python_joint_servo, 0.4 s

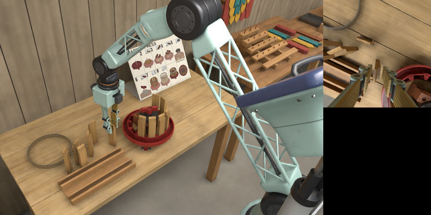R joints -12 37 99 0 44 -6, 798 168 131, 0 0 -100, 31 -95 0, 32. Torso joints 23. Base. Camera -66 687 1096, 55 -53 -64, -66 -75 6
arm.servo_j([-0.214, 0.654, 1.728, 0.005, 0.762, -0.106])
arm.gripper.move(0.032)
torso.move(0.023)
base.move(0.000, 0.000, 0.000)

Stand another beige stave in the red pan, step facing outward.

arm.servo_j([-0.214, 0.657, 1.733, 0.004, 0.750, -0.106])
